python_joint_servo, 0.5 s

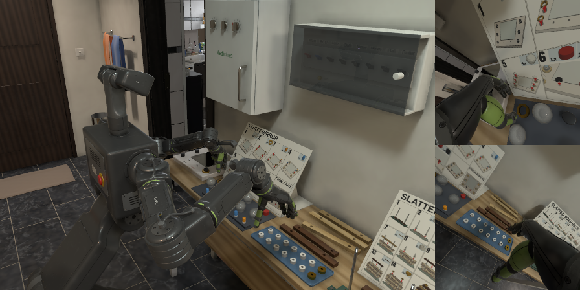R joints 92 112 -76 128 -91 69 -161, 321 -443 207, -1 0 -100, 100 -1 -1, 96, tips 15 -12 123, 21 106 124, 4 106 125, -13 107 122, -28 104 102. L joints 55 22 -54 100 19 -113 82, 535 144 79, 0 0 -100, -80 -61 0, 41, tips 15 -19 124, 24 -75 125, 7 -75 125, -10 -40 66, -22 -39 59. Torso joints 355. Base. Camera -329 -1118 831, 51 77 -38, 83 -56 0
right.servo_j([1.608, 1.948, -1.321, 2.230, -1.597, 1.197, -2.818])
right.gripper.move(0.096)
right.move_thumb(0.015, -0.012, 0.123)
right.move_index(0.021, 0.106, 0.124)
right.move_middle(0.004, 0.106, 0.125)
right.move_ring(-0.013, 0.107, 0.122)
right.move_little(-0.028, 0.104, 0.102)
left.servo_j([0.960, 0.390, -0.945, 1.739, 0.330, -1.964, 1.428])
left.gripper.move(0.041)
left.move_thumb(0.015, -0.019, 0.124)
left.move_index(0.024, -0.075, 0.125)
left.move_middle(0.007, -0.075, 0.125)
left.move_ring(-0.010, -0.040, 0.066)
left.move_little(-0.022, -0.039, 0.059)
torso.move(0.355)
base.move(0.000, 0.000, 0.000)

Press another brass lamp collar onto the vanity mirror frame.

right.servo_j([1.608, 1.948, -1.321, 2.231, -1.597, 1.197, -2.818])
left.servo_j([0.947, 0.363, -0.959, 1.725, 0.305, -1.977, 1.463])
left.gripper.move(0.042)
left.move_index(0.024, -0.074, 0.125)
left.move_ring(-0.010, -0.040, 0.065)
left.move_little(-0.021, -0.039, 0.058)
